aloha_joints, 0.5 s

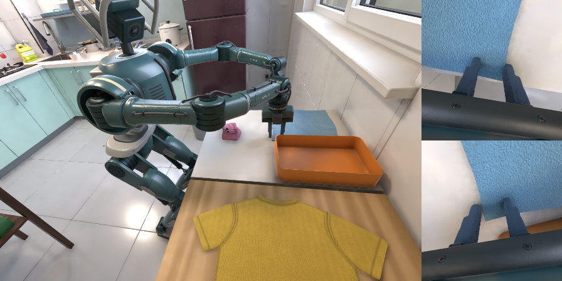R joints 88 3 -95 56 88 -83 -34, 567 -2 779, 5 -1 -100, 100 -5 5, 34. L joints 86 36 -92 71 -85 78 -59, 577 204 779, 4 -17 -99, -100 4 -5, 34. Torso joints 253. Base. Camera 479 -653 1269, -22 75 -62, 97 19 -12
[1.506, 0.624, -1.605, 1.233, -1.479, 1.357, -1.022, 0.31, 1.534, 0.053, -1.659, 0.977, 1.542, -1.456, -0.593, 0.31, 0.253, 0.000, 0.000, 0.000]

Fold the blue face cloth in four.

[1.488, 0.615, -1.609, 1.216, -1.485, 1.340, -1.032, 0.31, 1.516, 0.049, -1.661, 0.965, 1.534, -1.441, -0.600, 0.31, 0.252, 0.000, 0.000, 0.000]
